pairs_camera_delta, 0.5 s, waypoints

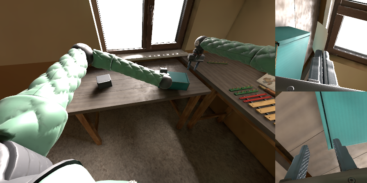R 460 -197 869, 0 74 68, -99 -11 13, 44. L 191 -159 826, 8 -47 88, 2 -88 -48, 0. Base. Head 17 42. Camera 604, 0 -74 -68

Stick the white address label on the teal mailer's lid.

R: position x=+1 y=-2 z=-1 rotation rx=+0.1 ry=+0.0 rz=+0.0 | L: position x=+107 y=-2 z=+11 rotation rx=-0.4 ry=+3.4 rz=+2.8 grip=-1 | base forward=+0 left=+0 turn_left=+0.0 | head pan=-0.1 tilt=+0.0
